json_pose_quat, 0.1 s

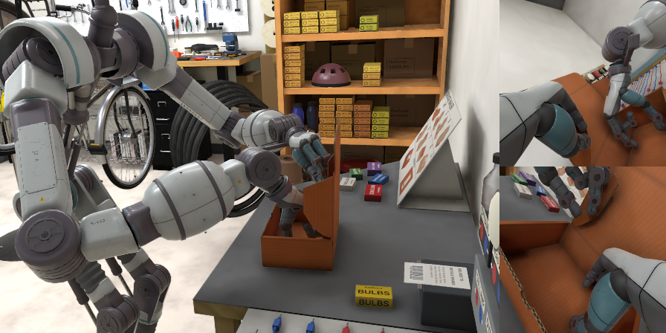R 702 -113 23, 0 1 -100, 82 57 0, 38, tips 21 18 153, 22 98 154, 8 54 93. L 710 15 146, 57 -44 -69, -39 60 -70, 0, tips 21 -44 153, 24 -73 155, 9 -54 93. Base. Camera 993 -1142 591, -36 87 -32, 93 37 -6
{"right": {"position": [0.702, -0.113, 0.023], "rotation": [0.000, -0.464, -0.886, -0.003], "gripper": 0.038, "thumb": [0.021, 0.018, 0.153], "index": [0.022, 0.098, 0.154], "middle": [0.008, 0.054, 0.093]}, "left": {"position": [0.710, 0.015, 0.146], "rotation": [0.211, -0.303, 0.869, -0.329], "gripper": 0.000, "thumb": [0.021, -0.044, 0.153], "index": [0.024, -0.073, 0.155], "middle": [0.009, -0.054, 0.093]}, "base": [0.000, 0.000, 0.000]}

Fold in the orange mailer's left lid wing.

{"right": {"position": [0.703, -0.113, 0.001], "rotation": [0.000, -0.468, -0.884, -0.003], "thumb": [0.025, 0.021, 0.153], "index": [0.021, 0.105, 0.155]}, "left": {"position": [0.711, 0.015, 0.143], "rotation": [0.203, -0.307, 0.875, -0.315], "gripper": 0.001, "thumb": [0.022, -0.041, 0.153], "index": [0.024, -0.076, 0.155], "middle": [0.009, -0.055, 0.093]}}
